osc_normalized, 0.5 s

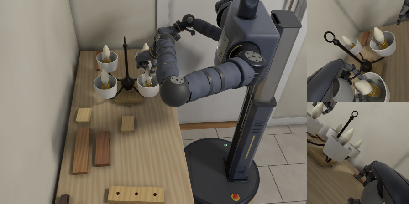R 393 -324 962, 47 24 -85, 76 38 53, 32, tips 15 14 124, 15 79 126, 6 44 74, -10 40 66, -21 39 60. L 437 27 1067, -1 0 -100, -78 62 1, 17, tips 5 -24 124, 24 -67 126, 7 -45 70, -10 -42 61, -21 -41 56. Base. Camera 390 1093 1894, 2 -72 -69, -100 -2 0

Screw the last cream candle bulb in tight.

[0.000, 0.000, 0.000, 0.000, 0.000, 0.000, 0.33, 0.000, 0.000, 0.000, 0.000, 0.000, 0.000, 0.000, 0.000, 0.000, 0.000, 0.000, 0.000, 0.000, 0.000, 0.000, 0.000, 0.000, 0.000, 0.000, 0.000, 0.000, 1.00, 0.017, -0.129, -0.025, 0.000, 0.128, -0.033, 0.000, 0.000, 0.000, 0.000, 0.000, 0.000, 0.000, 0.000, 0.000, 0.000, 0.000, 0.000]
